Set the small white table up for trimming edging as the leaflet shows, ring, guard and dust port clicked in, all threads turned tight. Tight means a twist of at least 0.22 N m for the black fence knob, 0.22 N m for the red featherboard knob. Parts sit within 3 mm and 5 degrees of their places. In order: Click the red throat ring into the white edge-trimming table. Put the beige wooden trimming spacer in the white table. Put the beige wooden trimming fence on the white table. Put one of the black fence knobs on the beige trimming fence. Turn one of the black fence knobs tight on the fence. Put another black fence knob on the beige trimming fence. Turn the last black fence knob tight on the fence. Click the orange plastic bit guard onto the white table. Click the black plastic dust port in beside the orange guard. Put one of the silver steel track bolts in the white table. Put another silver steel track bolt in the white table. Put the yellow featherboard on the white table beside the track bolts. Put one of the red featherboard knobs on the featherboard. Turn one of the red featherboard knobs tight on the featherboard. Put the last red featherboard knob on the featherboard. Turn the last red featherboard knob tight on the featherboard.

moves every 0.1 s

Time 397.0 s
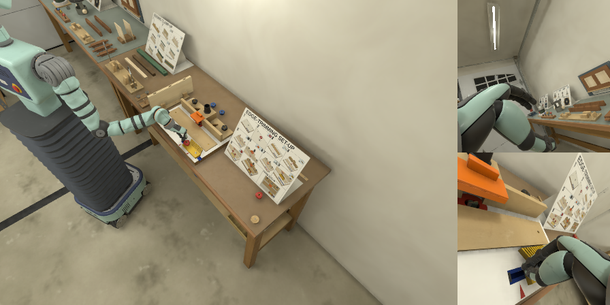C552 R443780489500600500597500475000t513539602i522542606m505539604e351735466 L168734635524561575526571434061t512497604i518424605m504424605e185727518

Rt499498500m499502502
hold
Rt499498500m499503502
Rt499493501i501506501m500508502
Rt499479502i503518503m499522504
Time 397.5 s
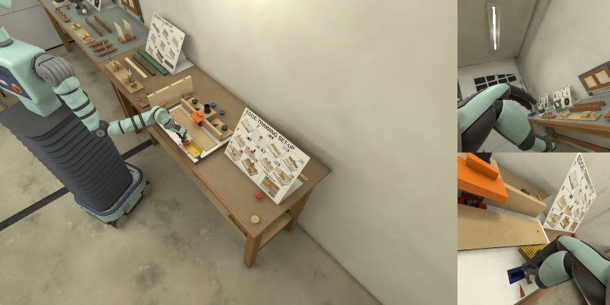C552 R443780489500600500597500474000t513538602i521541605m504538604e351736466 L168734635524561576526571434061t512497604i518424605m504424605e185727518

Rt499468502i503531502m499533503
Rt499471501i500529501m500531501
Ri499517499m500521498
Rt500492499i498511497m501513497
Rt501498500m502510497
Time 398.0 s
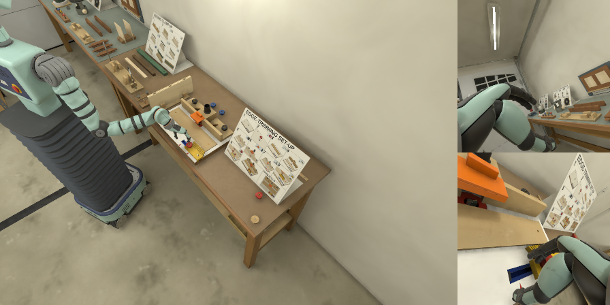C552 R443781488500600500597500474054t512505604i522570609m504572605e351736466 L168734635524561576526571435061t512497604i518424605m504424605e185727518

Rm502508498
Rm501502500
Ri499500499m500496501
Rm500494501
hold
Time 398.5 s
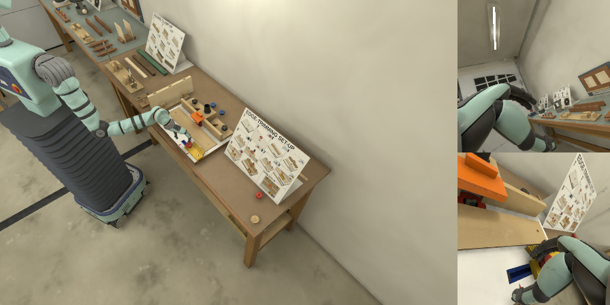C552 R443781488500600500597500474058t513504604i520574605m506576605e351735466 L168734635524561576526571435061t512497604i518424605m504424605e185727518

hold
Rt500501500
hold
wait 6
R500498501
R500494501
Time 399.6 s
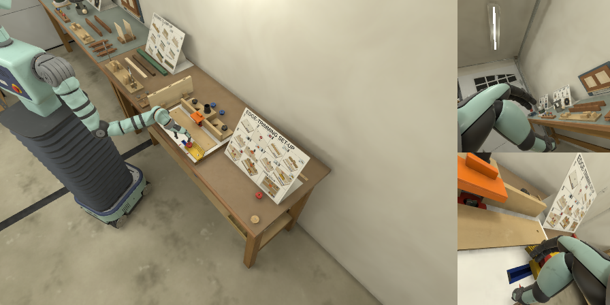C552 R443780488500600500597500474056t513505604i520573605m506574605e351736466 L168734635524561576526571435061t512497604i518424605m504424605e185727518

R500489500
R500484500
R501481500
R501486501
R500494501
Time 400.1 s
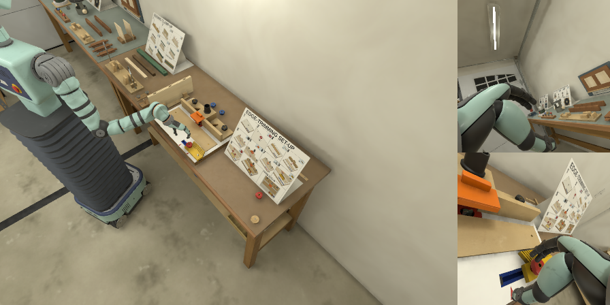C552 R443773488500600500597500474056t513505604i520573605m506574605e352736467 L168734635524561576526571435061t512497604i518424605m504424605e185727518

hold
hold
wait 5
R500499501500495500500t500503500i500499500m500499500
R500499501500490500500t500505500i500498500e502496484
R501499500500487500500t501517499i499492500m499493500
